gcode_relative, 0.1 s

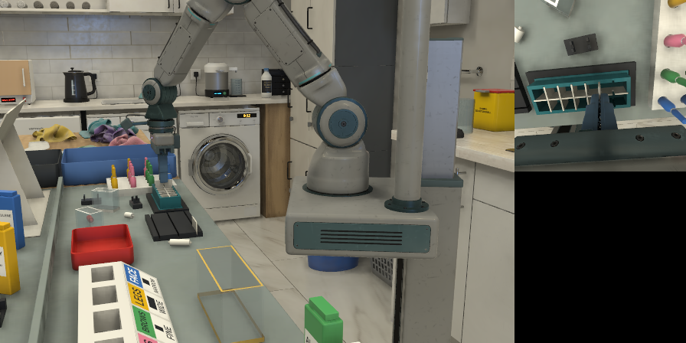R 507 -86 65, 0 0 -100, 40 -92 0, 1. Base. Camera 110 1258 381, 11 -97 -21, -99 -11 -1

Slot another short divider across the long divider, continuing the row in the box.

G91 G1 X0.0 Y-0.3 Z-2.5 A0.0 B0.0 C0.0 S0.3
